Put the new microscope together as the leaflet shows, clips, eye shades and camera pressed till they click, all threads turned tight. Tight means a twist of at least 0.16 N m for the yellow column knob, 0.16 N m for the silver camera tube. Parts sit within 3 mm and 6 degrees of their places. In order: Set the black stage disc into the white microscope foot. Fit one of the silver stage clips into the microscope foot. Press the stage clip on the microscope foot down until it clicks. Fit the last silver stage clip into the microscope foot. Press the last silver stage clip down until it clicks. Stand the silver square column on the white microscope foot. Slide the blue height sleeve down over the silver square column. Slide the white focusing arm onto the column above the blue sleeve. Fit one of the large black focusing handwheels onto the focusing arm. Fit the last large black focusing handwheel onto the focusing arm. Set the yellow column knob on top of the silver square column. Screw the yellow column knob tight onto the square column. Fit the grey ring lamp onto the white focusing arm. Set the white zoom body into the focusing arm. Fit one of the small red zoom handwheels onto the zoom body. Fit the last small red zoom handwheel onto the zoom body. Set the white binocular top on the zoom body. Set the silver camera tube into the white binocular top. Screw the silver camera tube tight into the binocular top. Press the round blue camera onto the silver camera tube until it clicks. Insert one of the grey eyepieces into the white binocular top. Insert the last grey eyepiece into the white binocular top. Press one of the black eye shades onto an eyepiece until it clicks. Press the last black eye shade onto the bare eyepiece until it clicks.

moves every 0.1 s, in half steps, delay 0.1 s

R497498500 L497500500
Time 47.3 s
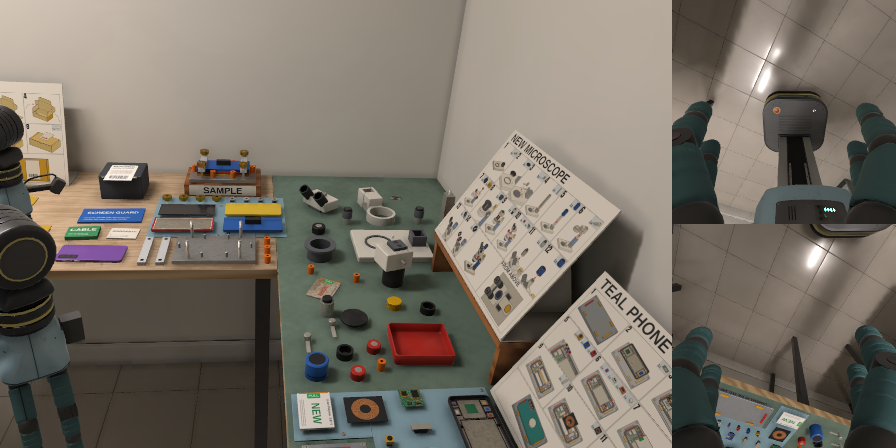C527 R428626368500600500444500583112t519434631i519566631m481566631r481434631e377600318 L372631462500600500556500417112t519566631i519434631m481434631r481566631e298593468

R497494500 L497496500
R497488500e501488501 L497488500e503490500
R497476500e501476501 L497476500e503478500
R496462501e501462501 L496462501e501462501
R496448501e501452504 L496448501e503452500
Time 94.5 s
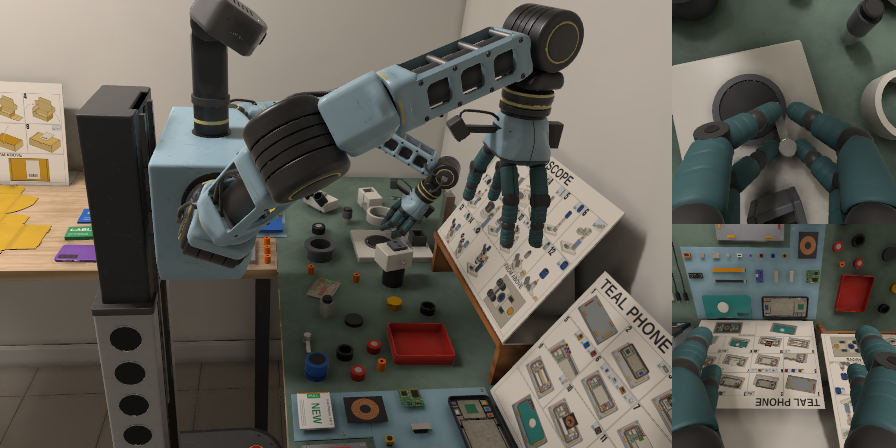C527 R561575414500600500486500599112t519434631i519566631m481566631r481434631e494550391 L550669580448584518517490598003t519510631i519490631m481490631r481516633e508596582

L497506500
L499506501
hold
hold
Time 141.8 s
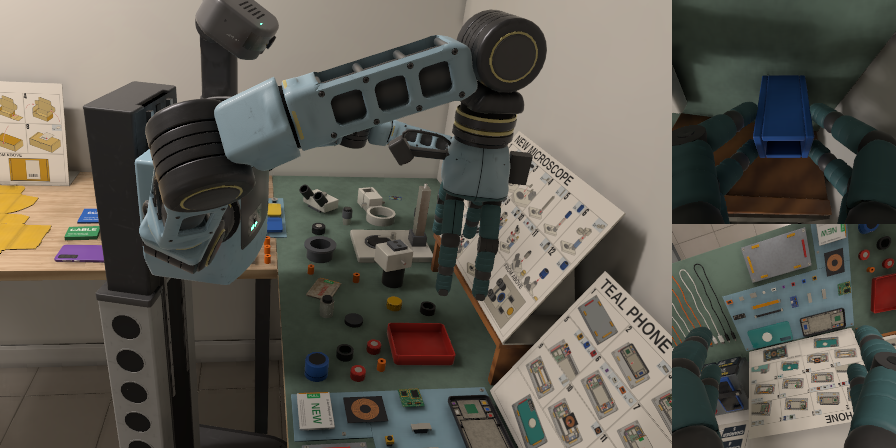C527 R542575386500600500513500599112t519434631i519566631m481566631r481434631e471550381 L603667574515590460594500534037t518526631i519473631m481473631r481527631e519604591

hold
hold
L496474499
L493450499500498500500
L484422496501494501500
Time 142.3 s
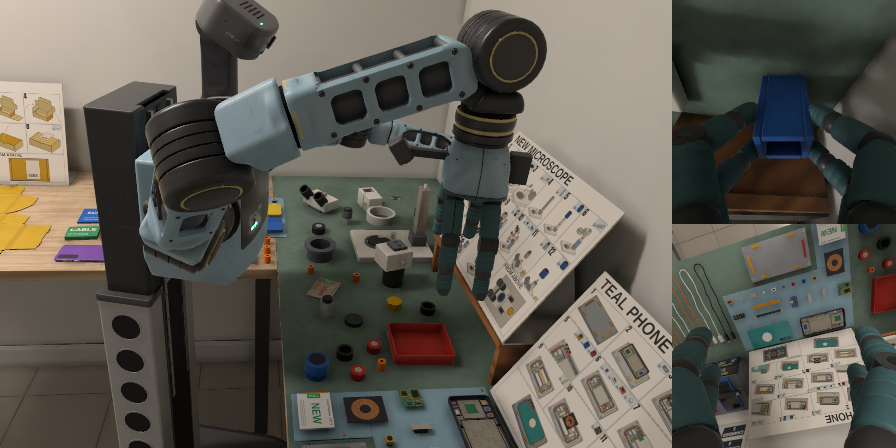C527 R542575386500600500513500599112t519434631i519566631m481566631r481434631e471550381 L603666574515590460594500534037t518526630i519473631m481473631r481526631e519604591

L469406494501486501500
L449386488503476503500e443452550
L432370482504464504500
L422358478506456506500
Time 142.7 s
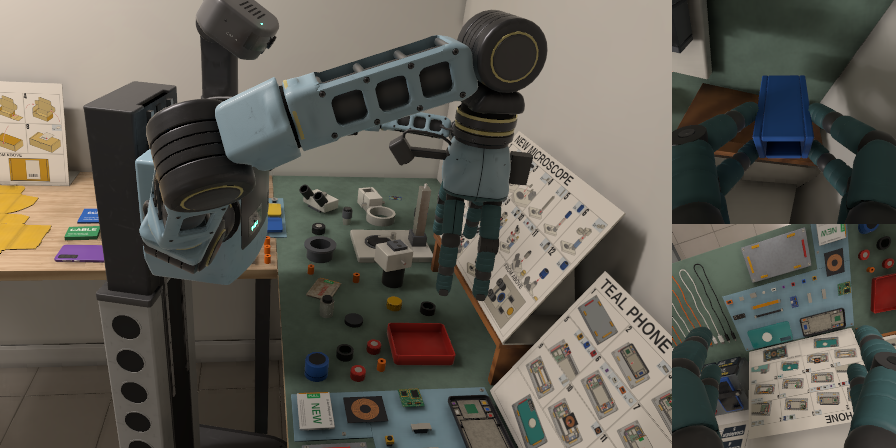C527 R542575386500600500513500599112t519434631i519566631m481566631r481434631e471550381 L598651573518591463591500542037t518526630i519473631m481473631r481526631e513598597

L420354472506448506500
L428352461504444504500
L442352447503442503500
L461354426501442501500
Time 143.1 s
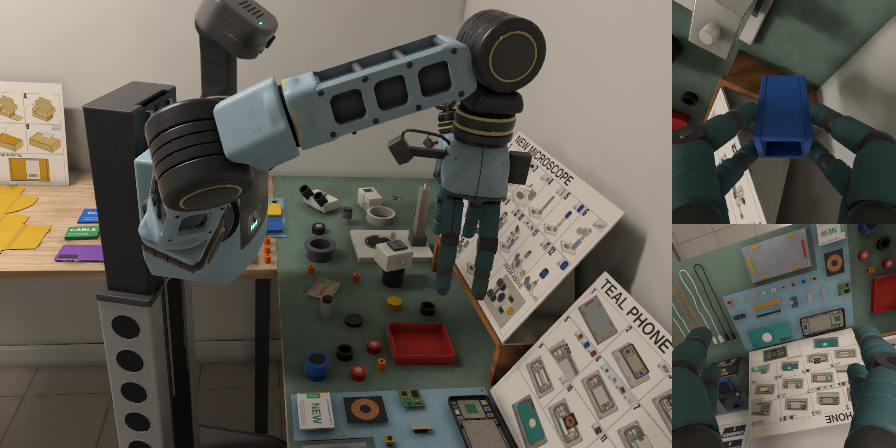C527 R541575386500600500513500599112t519434631i519566631m481566631r481434631e471550381 L587628568525593472575499566037t518526630i519473631m481473631r481526631e501592605

L478362409500444500500
L492374401500450500500e550442457
L504388401500458500500e557440447
L506408412499468499500e551444447
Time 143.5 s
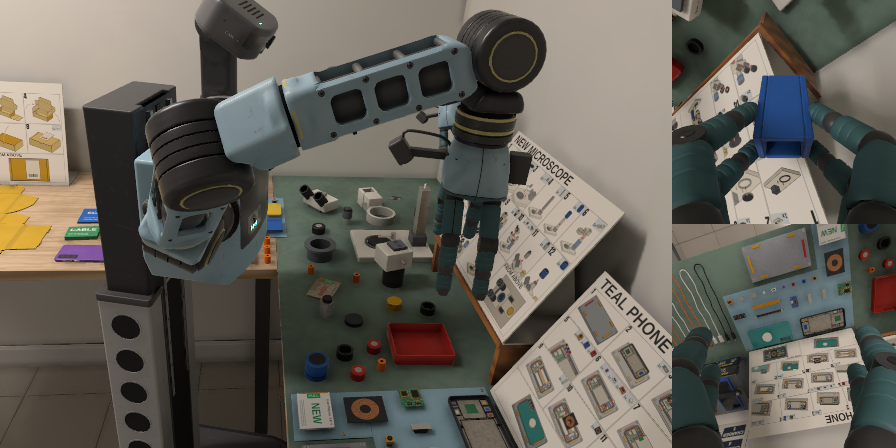C527 R542575386500600500513500599112t519434631i519566631m481566631r481434631e471550382 L584606555532593482552499585037t518526630i519473631m481473631r481526631e504586603

L506428429499478499500e539452454
L503456455e524468468
L500476477e513484482
hold
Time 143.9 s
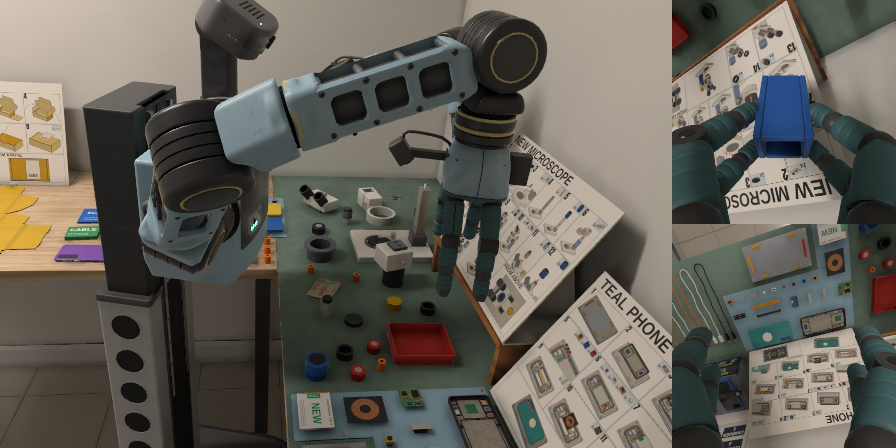C527 R542575385500600500513500599112t519434631i519566631m481566631r481434631e471550381 L586596544534593486541499591037t518526630i519473631m481473631r481526631e511577595

hold
hold
hold
B498501505
B492503518
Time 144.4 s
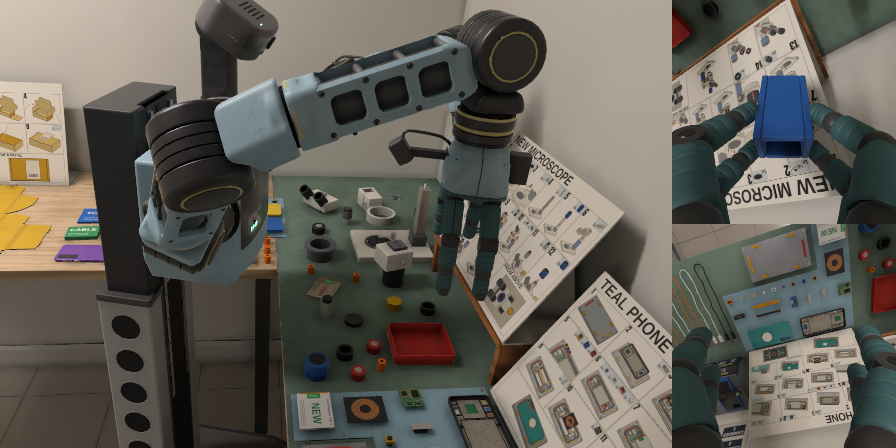C527 R542575386500600500513500599112t519434631i519566631m481566631r481434631e471550382 L586595544535593485541499591037t518526630i519473631m481473631r481526631e512577594

B485506536
B478509552
B474511561
L494498506 B474511561
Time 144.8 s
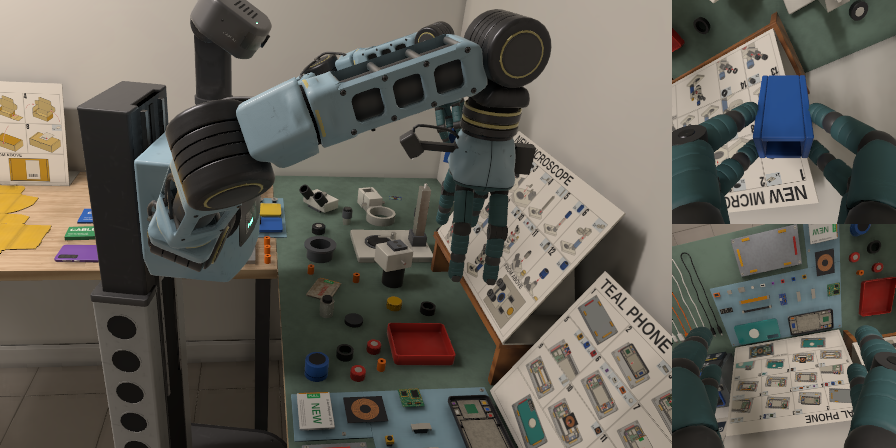C527 R546575397500600501504499600112t519434631i519566631m481566631r481434631e475550387 L575595559536593489532499595037t518526630i519473631m481473631r481526631e496577603

B478509553
B484506538
B492503519
hold
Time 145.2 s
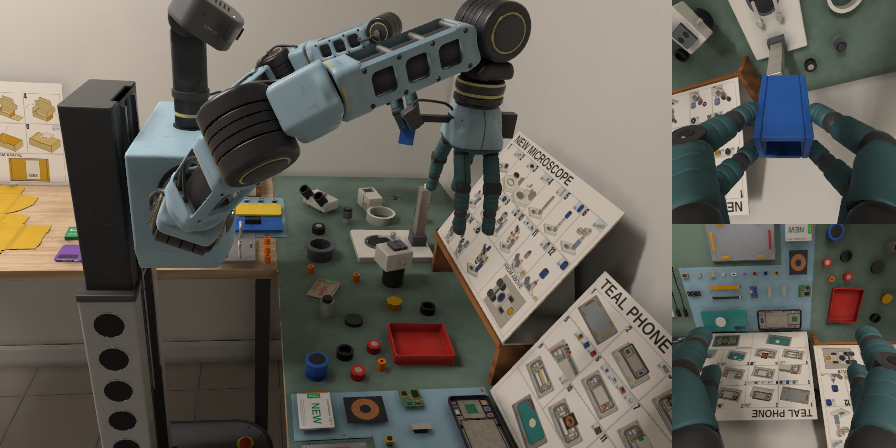C527 R548574421500600500488500599112t519434631i519566631m481566631r481434631e482550399 L553595585538592494517499598037t518526630i519473631m481473631r481526631e469577615

hold
hold
hold
hold
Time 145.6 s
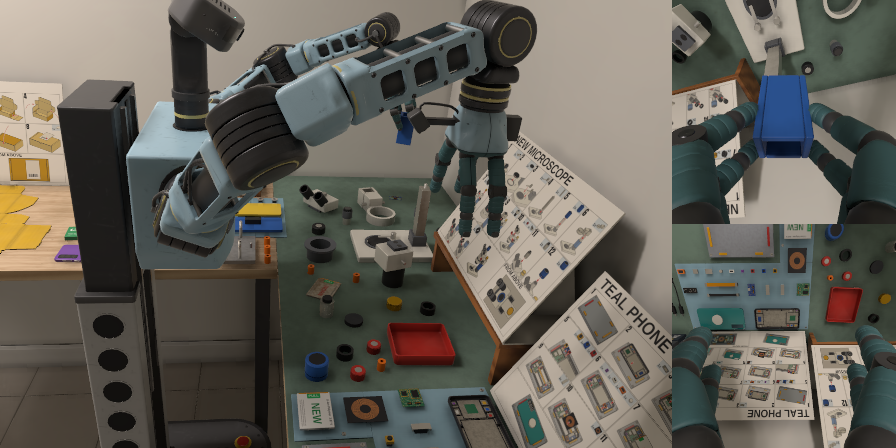C527 R550576420500600500487499599112t519434631i519566631m481566631r481434631e482550399 L553595585537593495517499599037t518526630i519473631m481473631r481526631e468577615

hold
hold
hold
L516516490500494500500
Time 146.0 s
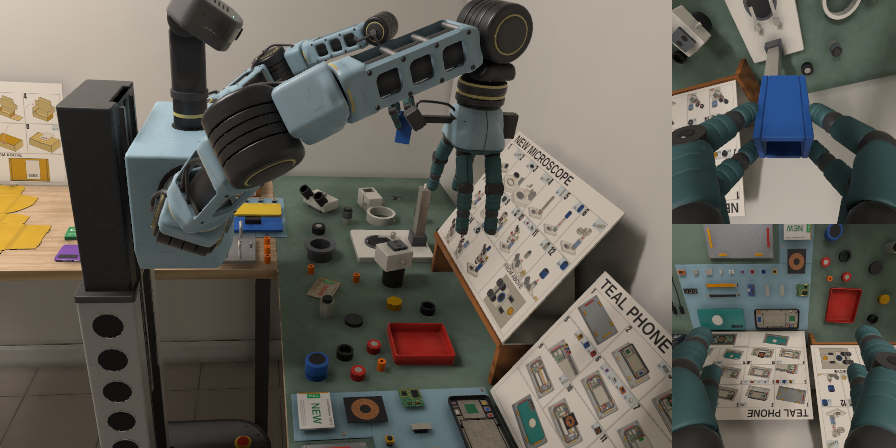C527 R549575421500600500487500599112t519434631i519566631m481566631r481434631e482550399 L552595585537593495517499599037t518526630i519473631m481473631r481526631e468577615

L531534480500486497500
L555558468500474497500
L571574461500464494500
L574580458500462494500
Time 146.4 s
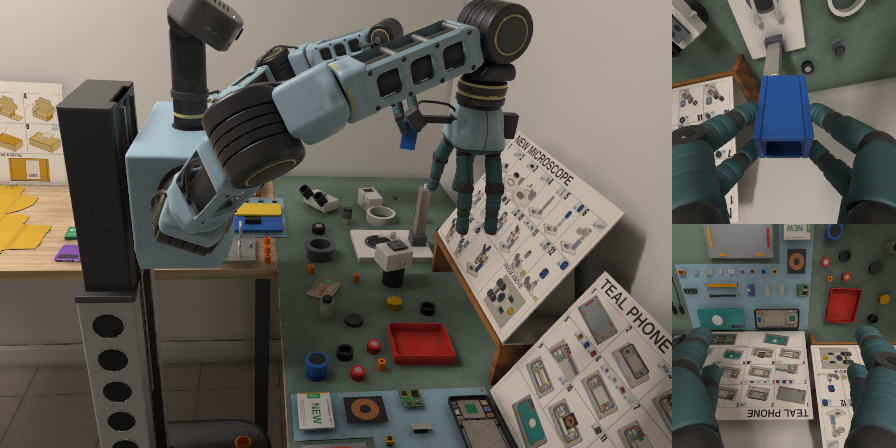C527 R549575421500600500487500599112t519434631i519566631m481566631r481434631e482550399 L556599583538592497510499599037t518526630i519473631m481473631r481526631e471577614

L567578462499468493500
L544570474500478494500
L524558485
L507540493
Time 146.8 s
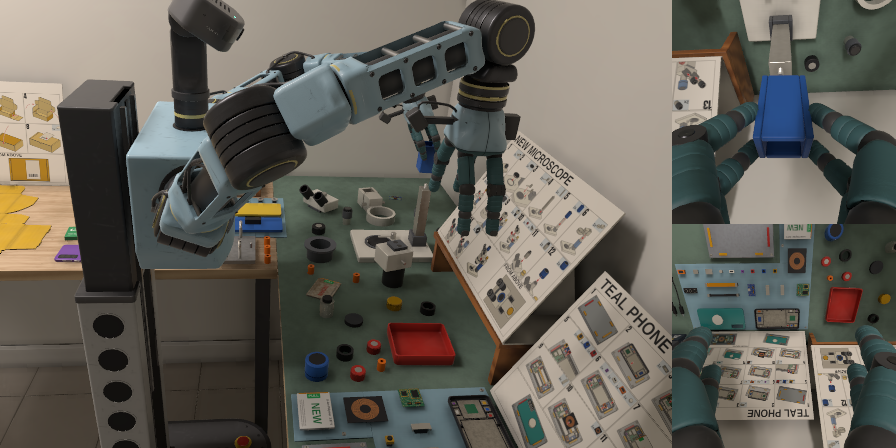C527 R550575421500600500487500599112t519434631i519566631m481566631r481434631e482550399 L568612577540592504492499600037t518526630i519473631m481473631r481526631e479579609

hold
hold
hold
hold
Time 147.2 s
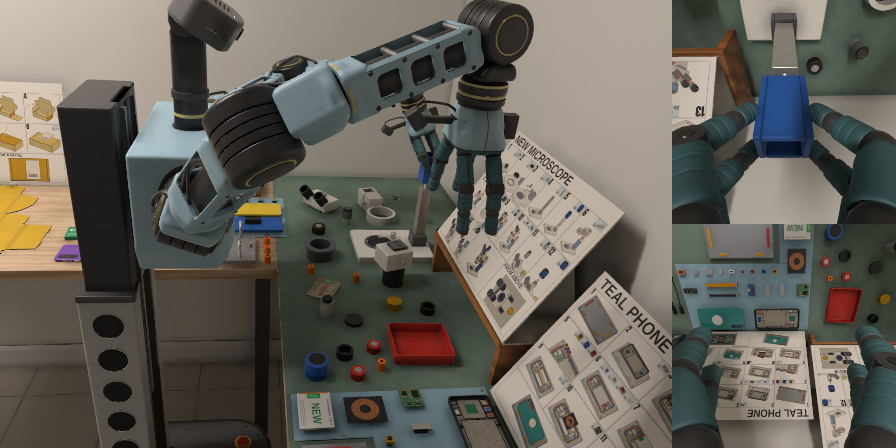C527 R549575421500600500487500599112t519434631i519566631m481566631r481434631e482550399 L569617576541591505490499599037t518526630i519473631m481473631r481526631e480581609

L499500501
L497502503499498499500
L496508504
L494510503499496499500
L494512503499498499500
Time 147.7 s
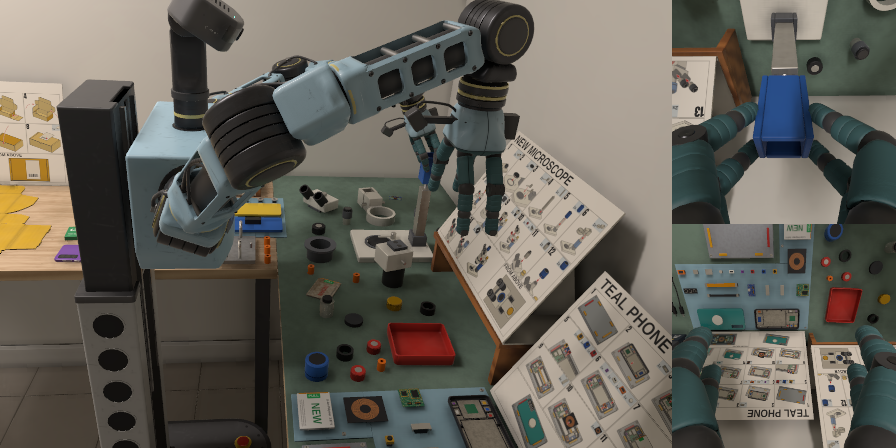C527 R549575421500600500487500599112t519434631i519566631m481566631r481434631e482550399 L569618576541591505489499599037t518526630i519473631m481473631r481526631e479581609

L496512501
L497514500
L497514500
L497512500
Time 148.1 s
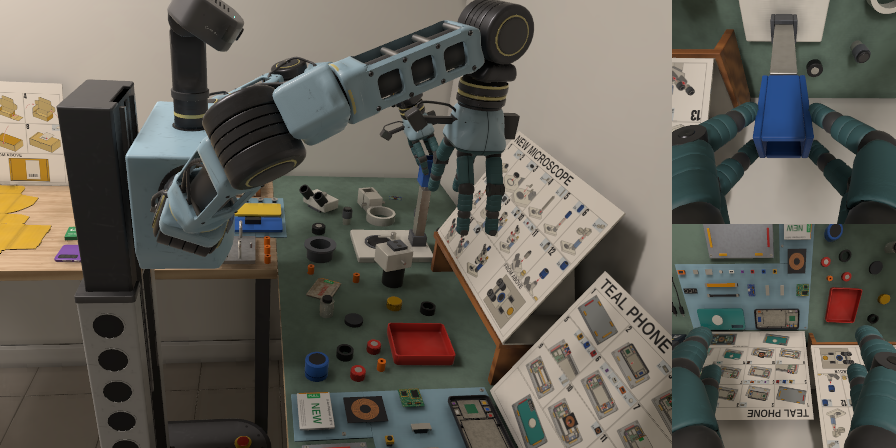C527 R549575421500600500487500599112t519434631i519566631m481566631r481434631e482550399 L569620577542591505488500599037t518526630i519473631m481473631r481526631e479582610

L497512500
L497512500
L497512500
L497512500
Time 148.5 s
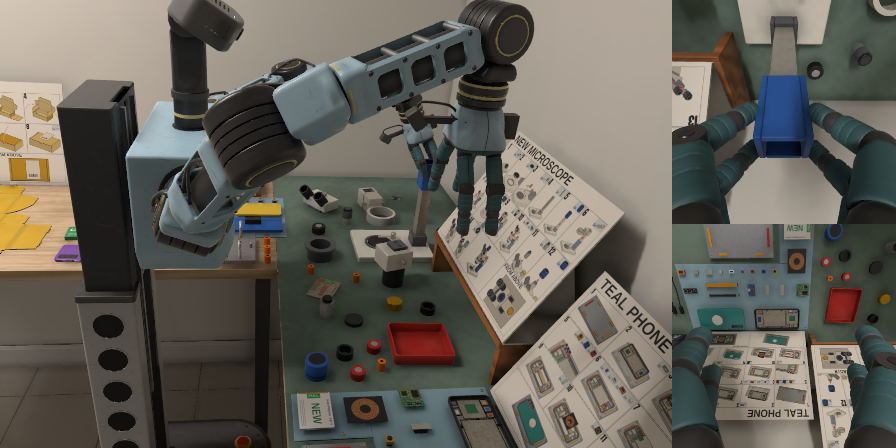C527 R549575421500600500487500599112t519434631i519566631m481566631r481434631e482550399 L569622577542591505488500599037t518526630i519473631m481473631r481526631e479583610

L497510500
L497508500
hold
hold
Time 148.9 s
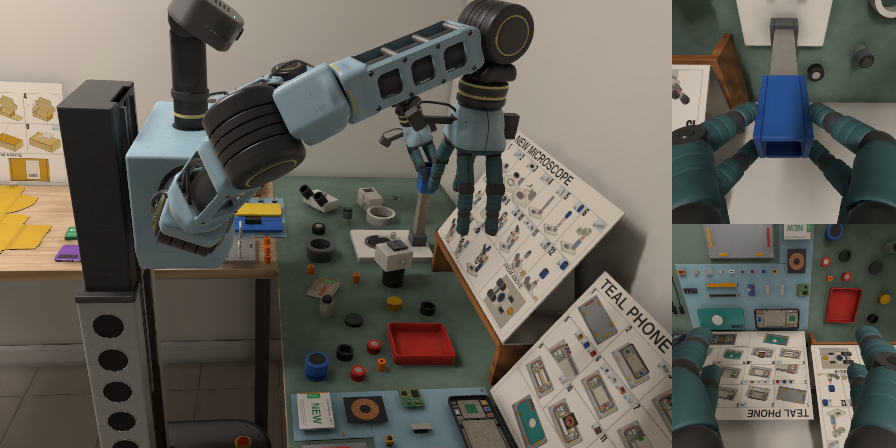C527 R549575421500600500487500599112t519434631i519566631m481566631r481434631e482550399 L569624577542591505488500599037t518526630i519473631m481473631r481526631e479584611

hold
hold
L497518500
L497540500
L497558500e499514504
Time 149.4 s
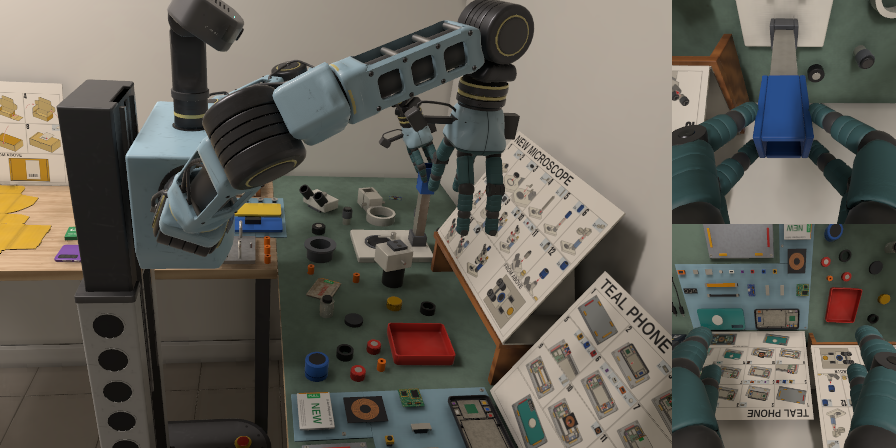C527 R549575421500600500487500599112t519434631i519566631m481566631r481434631e482550399 L569625577542591505488500599037t518526630i519473631m481473631r481526631e479584611

L497564500
L497566500
L497568500
L497568500
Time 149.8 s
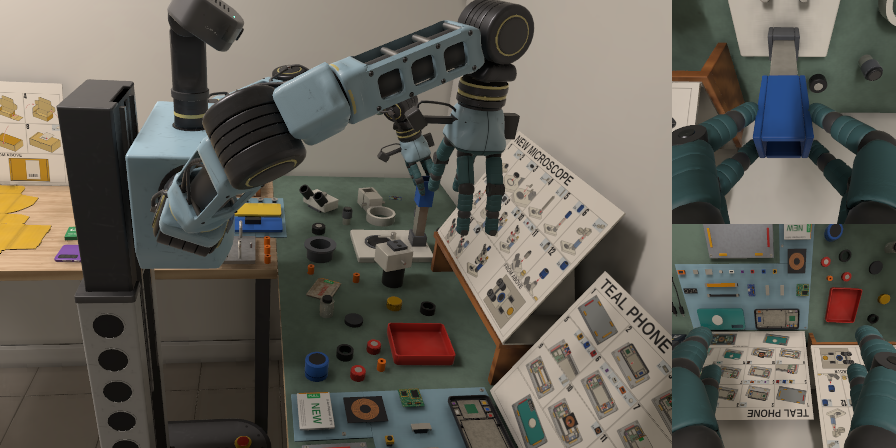C527 R549575421500600500487500599112t519434631i519566631m481566631r481434631e482550399 L569635577542591505488500599037t518526630i519473631m481473631r481526631e478587611

L497566500
L497562500
L497556500
L496548499
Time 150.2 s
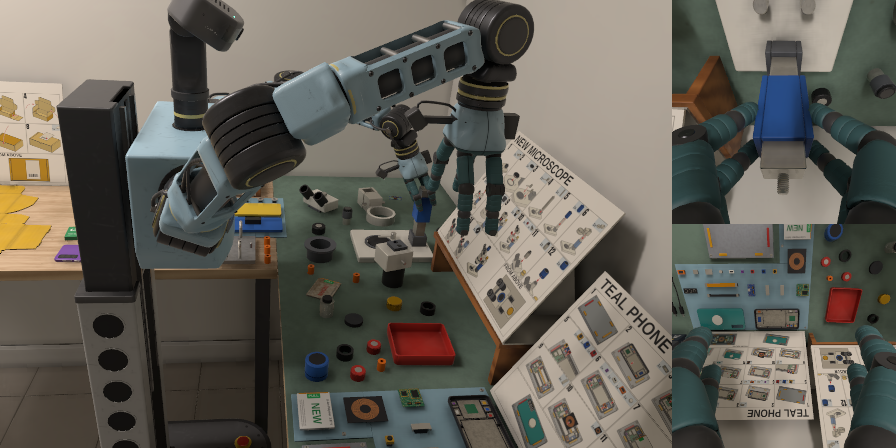C527 R549575421500600500487500599112t519434631i519566631m481566631r481434631e482550399 L569646577542591505488500599037t518526630i519473631m481473631r481526631e479590612

L496538499
L497528500
L497520500
L497512500
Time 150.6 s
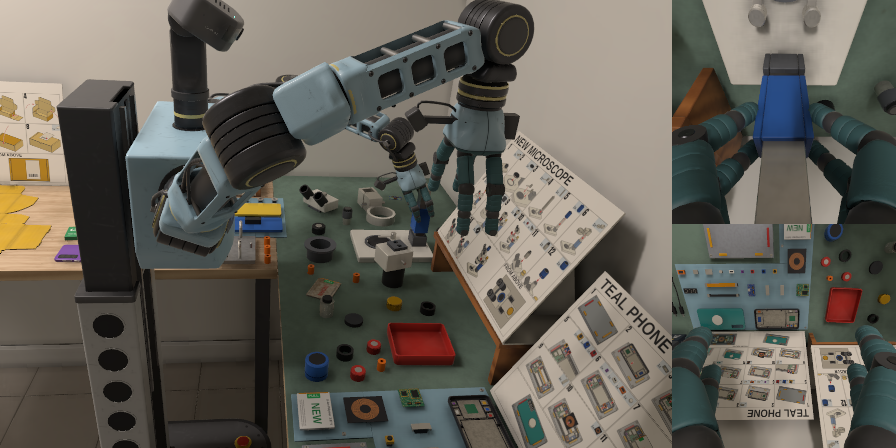C527 R549575421500600500487500599112t519434631i519566631m481566631r481434631e482550399 L569653577542591505488500599037t518526630i519473631m481473631r481526631e479593612

L497508500
L497504500
L497502500
hold
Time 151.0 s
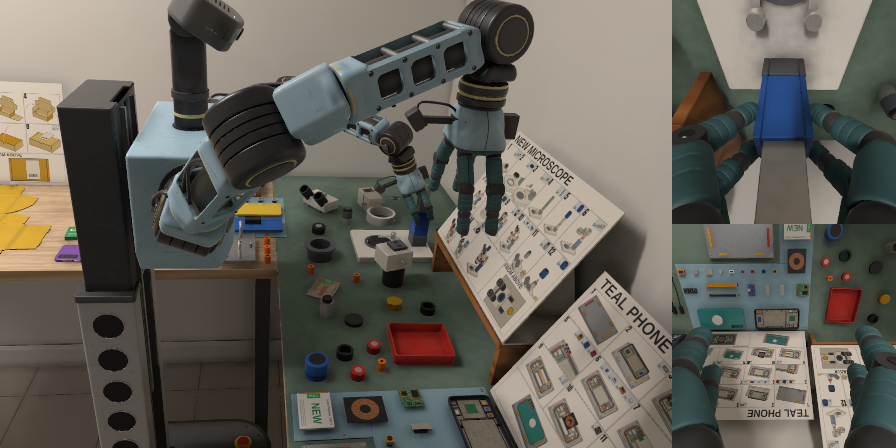C527 R549575421500600500487500599112t519434631i519566631m481566631r481434631e482550399 L569655577542591505488500599037t518526630i519473631m481473631r481526631e479594612

hold
Lt500493498i500513497m500512497r500488497
Lt501500500i500500501m500501500r500501500
Lt500502500i500498500m500498500r500502500
Lt500504500i500496500m500496500r500504500
Lt500507500i500493499m500493500r500506500
Lt500507500m500493500r500507500
Lt500504500m500496500r500504500
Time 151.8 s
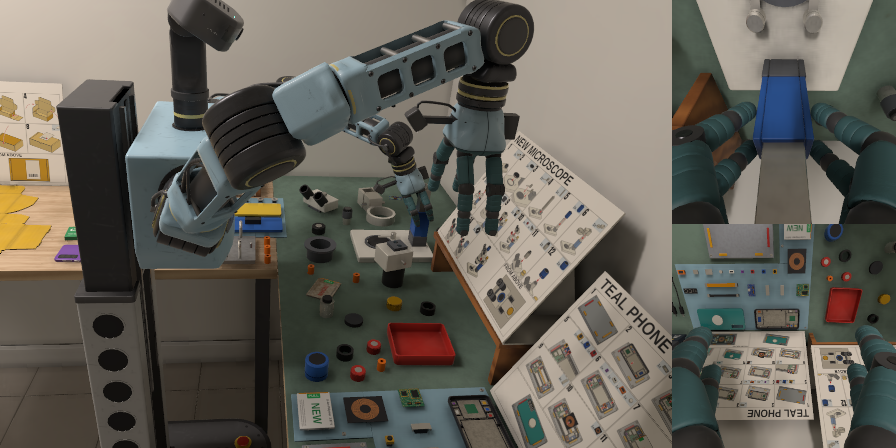C527 R549575421500600500487500599112t519434631i519566631m481566631r481434631e482550399 L569655577542591505488500599045t519530631i519469631m481470631r481530631e479594612

Li500499500
hold
hold
L489478500t500506500i500494500m500494500r500506500
L479458498i500494500
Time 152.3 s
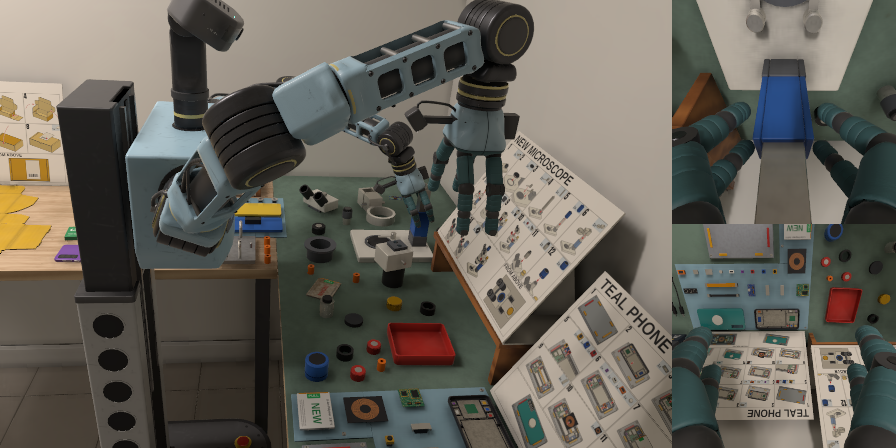C527 R549575421500600500487500599112t519434631i519566631m481566631r481434631e482550399 L569655577542591505488500599053t519534631i519465631m481466631r481534631e479594612

L466442497501502501500e479476513
L453440498504506504500e473474515
L431452501511516509500e466480520
L411466509518530516500e453484526
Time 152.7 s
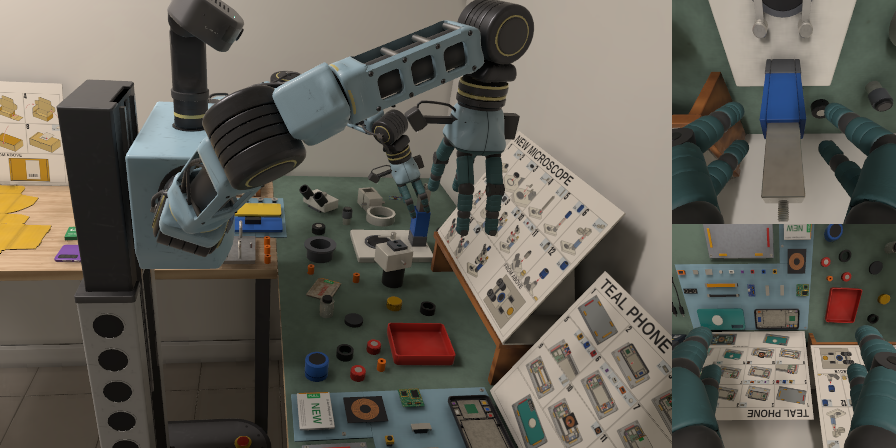C527 R549575421500600500488499599112t519434631i519566631m481566631r481434631e482550399 L563647576541591505490499600064t519540631i519460631m481460631r481540631e476591614

L405482537525544523500
L412492570531558531500
L436498597532566536500
L458500611532570538500
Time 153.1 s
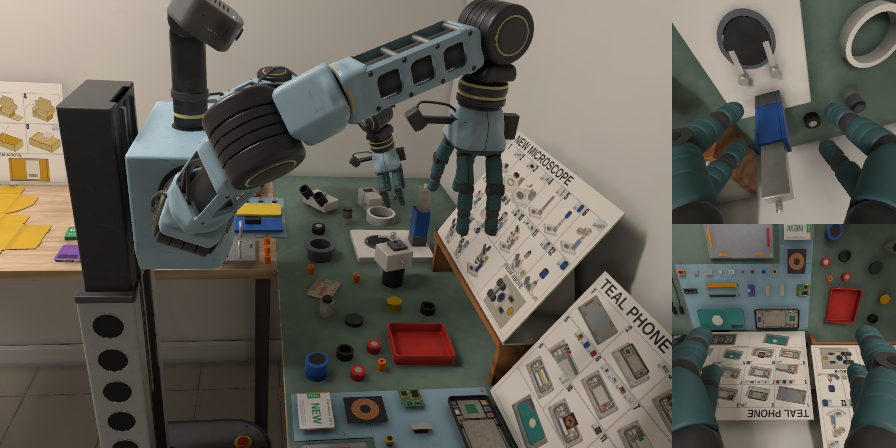C527 R549575421500600501487499599112t519434631i519566631m481566631r481434631e482550399 L549643583532594509515485598064t519540631i519460631m481460631r481540631e468589618

L478500617531570540500
L489500617528572543500
L496500619525572543500
L499502622521572544500
